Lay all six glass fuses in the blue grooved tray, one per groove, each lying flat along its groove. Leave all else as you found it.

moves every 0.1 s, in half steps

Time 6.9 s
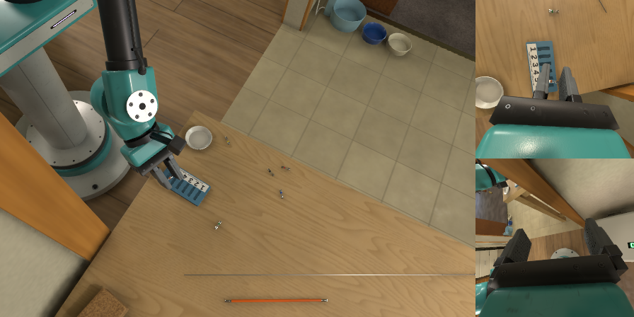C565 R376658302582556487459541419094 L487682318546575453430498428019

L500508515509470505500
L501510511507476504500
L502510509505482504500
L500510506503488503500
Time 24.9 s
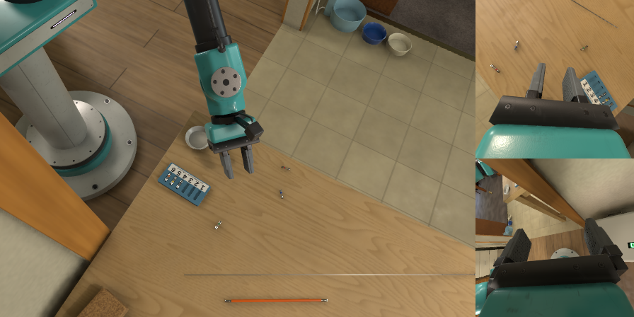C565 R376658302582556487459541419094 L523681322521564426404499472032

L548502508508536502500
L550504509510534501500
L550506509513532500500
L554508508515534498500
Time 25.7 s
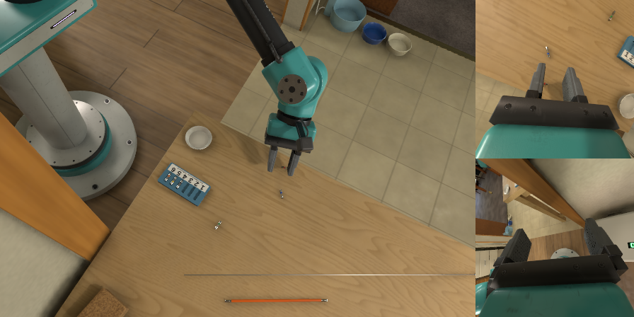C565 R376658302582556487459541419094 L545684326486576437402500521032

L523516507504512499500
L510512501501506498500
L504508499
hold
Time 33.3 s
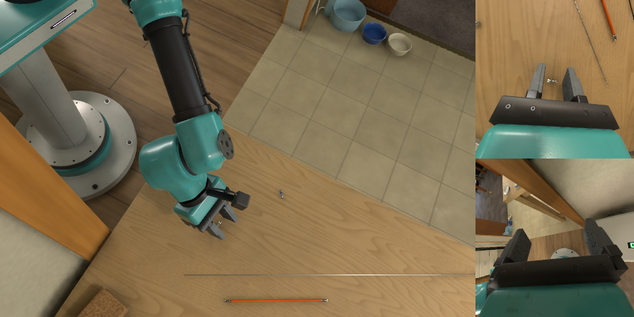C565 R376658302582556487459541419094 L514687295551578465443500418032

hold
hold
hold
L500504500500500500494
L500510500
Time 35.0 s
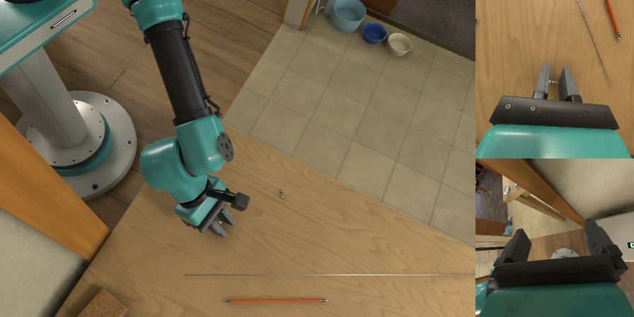C565 R376658302582556487459541419094 L514689295551578464443500418019

L494478507
L484470518500498500500
L473470534500496500500
L460476551501496502500
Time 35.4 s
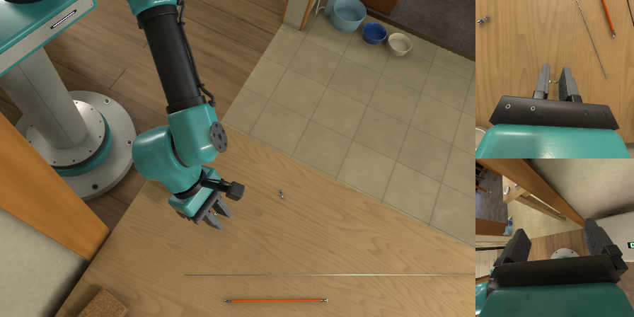C565 R376658302582556487459541419094 L511683299552578465444500417019

L452494563503494503500
L453510559503494503500
L461522547503496503500
L477526529503498503500
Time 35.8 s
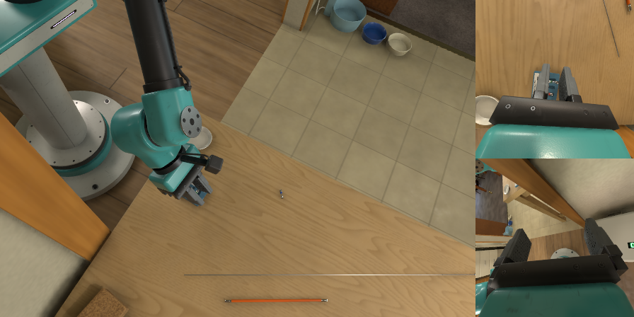C565 R376658302582556487459541419094 L501684311551579468447500415019

L490522514503498503500
L496514505
L499506502
L500502500
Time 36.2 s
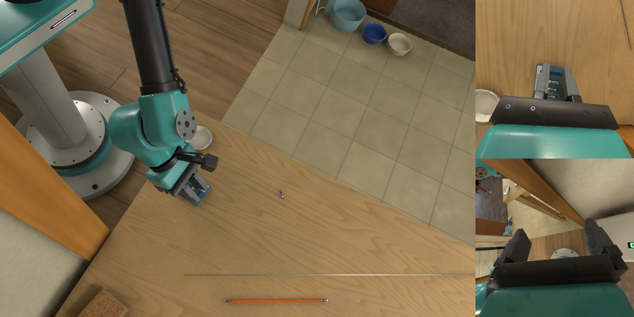C565 R376658302582556487459541419094 L500687313551581469448500415019

hold
hold
L500500500500500500510
L500500500500500500506
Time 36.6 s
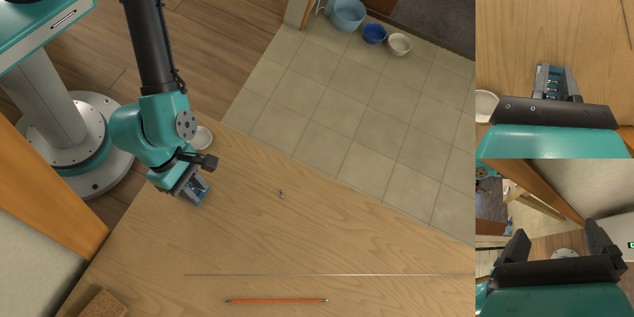C565 R376658302582556487459541419094 L500687313551581469448500415026

hold
hold
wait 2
L506490500500498500500
L516480501498494499500
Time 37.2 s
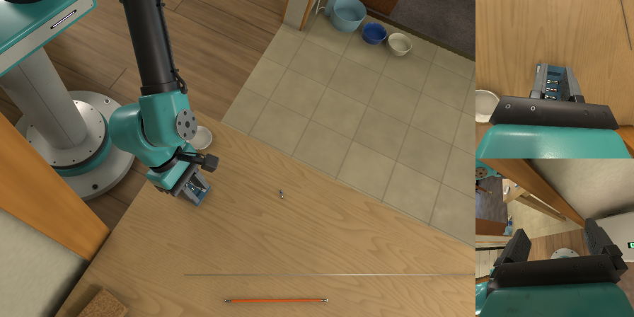C565 R376658302582556487459541419094 L500687313551581470448500414025

L535476502498486499500
L550480500501480498507
L566486501501474498500
L579490503501468498500
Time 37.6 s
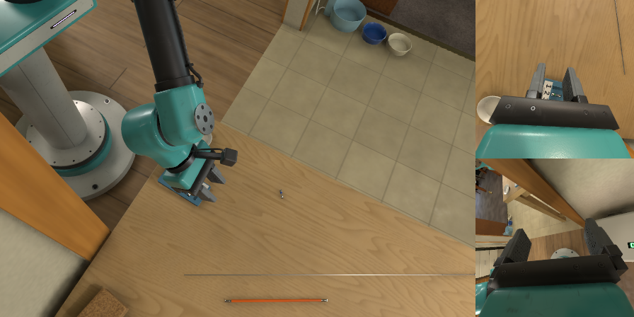C565 R376658302582556487459541419094 L509683313555580475458501409032

L584494504501466498500
L582498504501466498500
L584502504501464498500
L580504503499466498500
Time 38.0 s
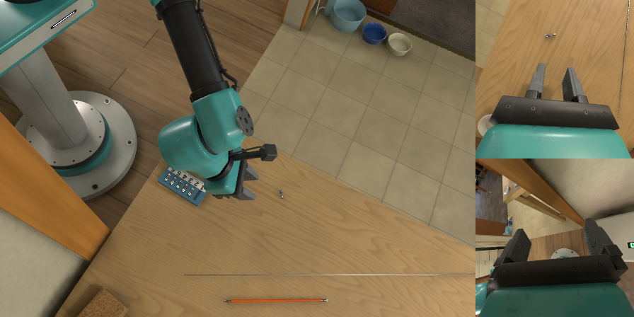C565 R376658302582556487459541419094 L529682315560580492486501401032

L580508503499466498500
L577512502499468498500
L560516501499476496500
L547518504499482496500
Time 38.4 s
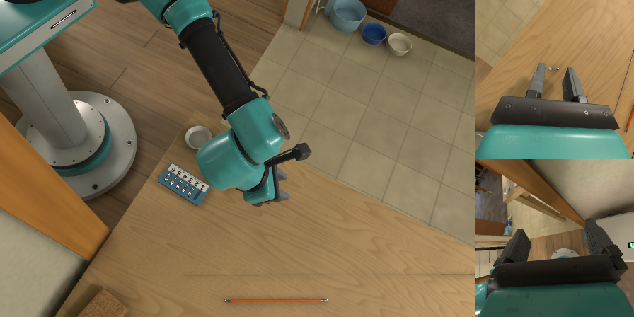C565 R377658302582556487459541419094 L545684315561579506508501400032

L529516500499488498500
L516514501501492498500
L508508500
L502506499
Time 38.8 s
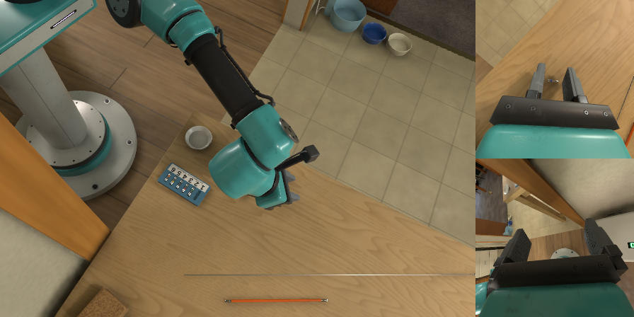C565 R376658302582556487459541419094 L549687316562578510515501401032

hold
hold
hold
L500506500500500500494
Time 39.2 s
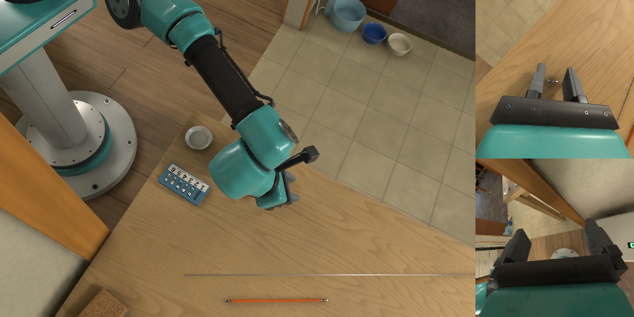C565 R376658302582556487459541419094 L549687316562578510515500401032

L500510500500502500500
L500510500
hold
hold
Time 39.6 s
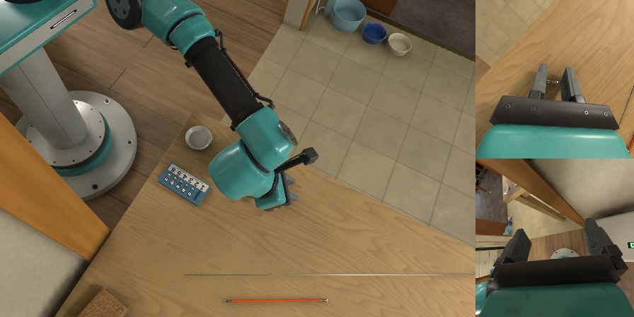C565 R376658302582556487459541419094 L549689316562578509514500401026

L500500500500500500491
hold
hold
L500500500500500500496
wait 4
L496490501500502500500
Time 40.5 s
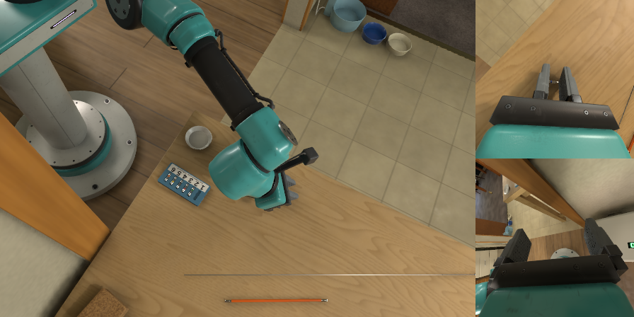C565 R376658302582556487459541419094 L549689316562578509514500401019

L490480499500504500500
L478476498499510502500
L464480495501516502500
L445478494501524502500
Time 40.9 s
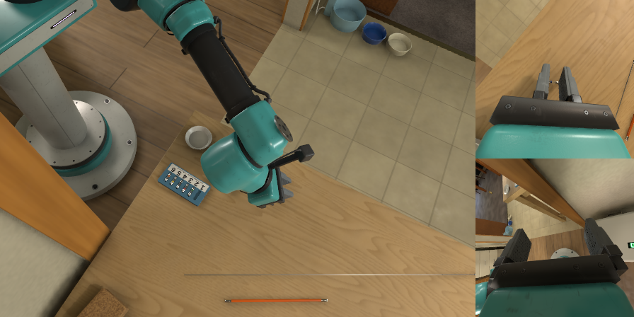C565 R376658302582556487459541419094 L544684315562578505507501400019

L431482494501530502500
L424486496499532504500
L425494494501532504500
L425498492501534502500
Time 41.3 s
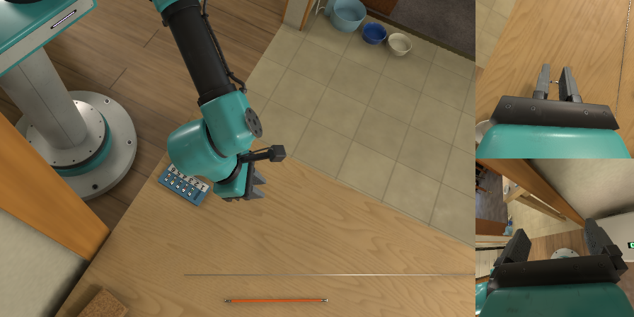C565 R376658302582556487459541419094 L529682314560579491484501401019

L425502494499534502500
L425506494499532502500
L425510494499532502500
L433516494501528502500
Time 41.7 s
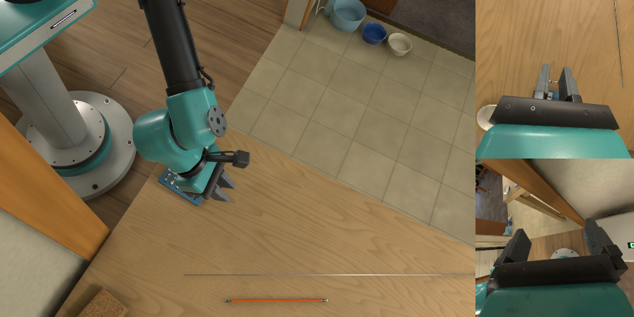C565 R376658302582556487459541419094 L514682312556580478462501407019

L445516496501524502500
L461520497501516502500
L480518498499510502500
L490514499
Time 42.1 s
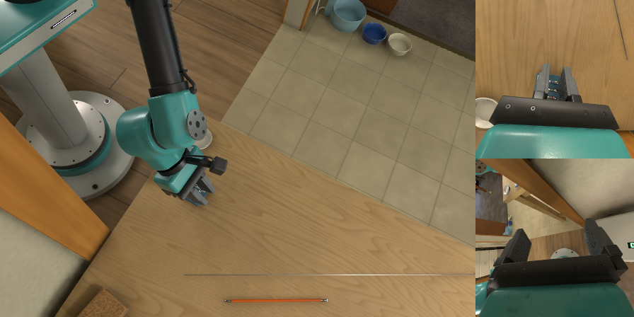C565 R376658302582556487459541419094 L504686311551580469448500415019

hold
L500502500
hold
hold
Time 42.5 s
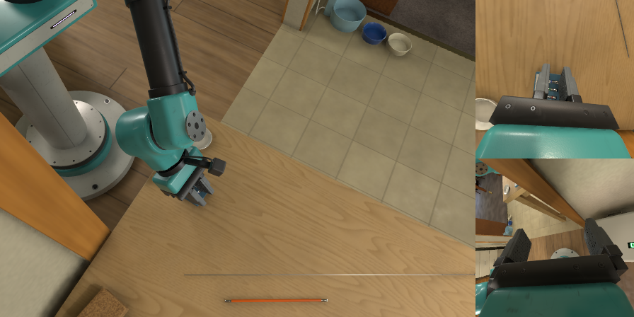C565 R376658302582556487459541419094 L503687311551581469448500415019

hold
L500500500500500500510
L500500500500500500506
hold
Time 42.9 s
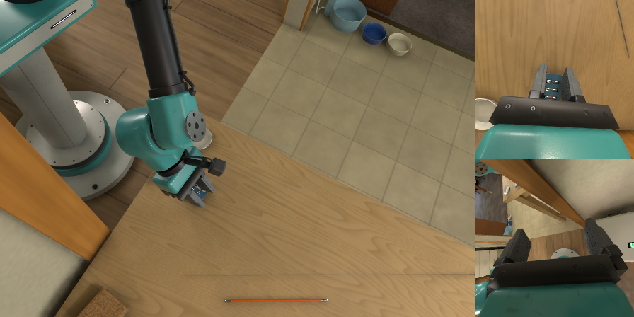C565 R376658302582556487459541419094 L503687311551581469448500415025

hold
hold
hold
L499488502
L497476503
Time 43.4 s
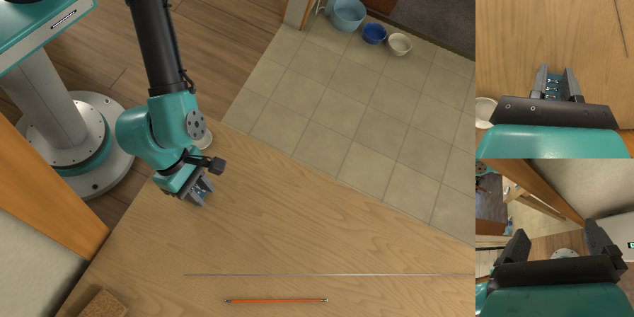C565 R376658302582556487459541419094 L503686311551580469448500415025

L493458510
L488446519498500499540
L479436534498500499540
L472438546502500501540
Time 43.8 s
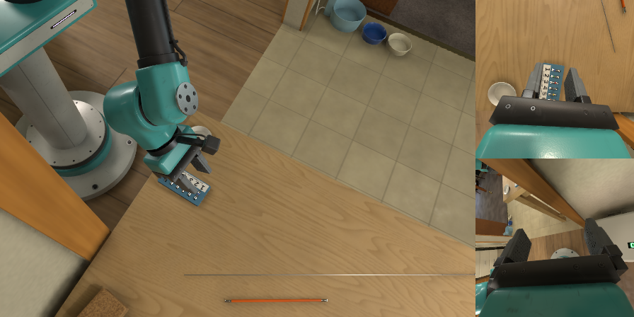C565 R376658302582556487459541419094 L499674317551580468448500415044

L471446548502500501540
L472458544502500501540
L479472534502500501536
L485482523
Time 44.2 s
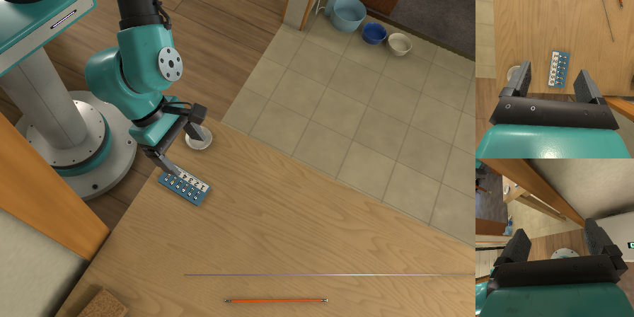C565 R376658302582556487459541419094 L494665325551580469448500415080

L493494510
hold
hold
hold
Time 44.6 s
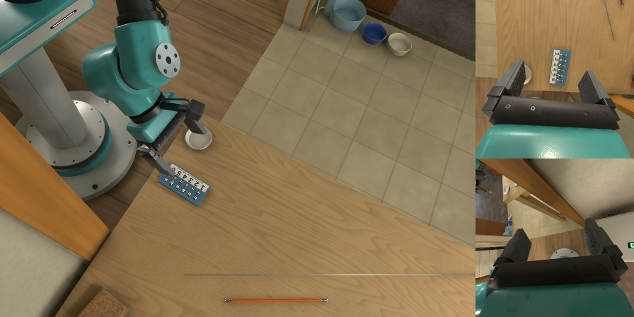C565 R376658302582556487459541419094 L493665326551581469448501415093

hold
hold
hold
hold
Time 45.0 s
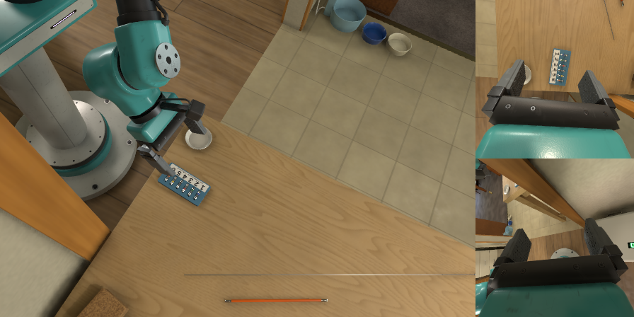C565 R376658302582556487459541419094 L493665326551581469448501415093

hold
hold
hold
hold
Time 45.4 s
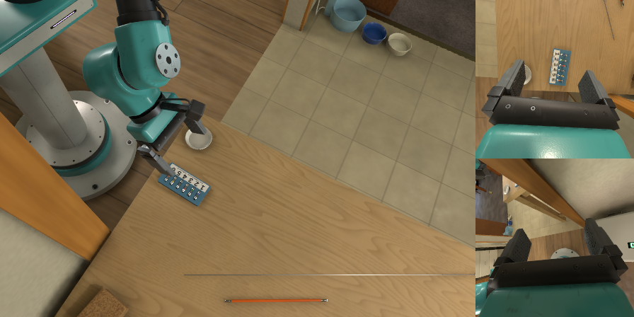C565 R376658302582556487459541419094 L493665326551581469448501415093

done
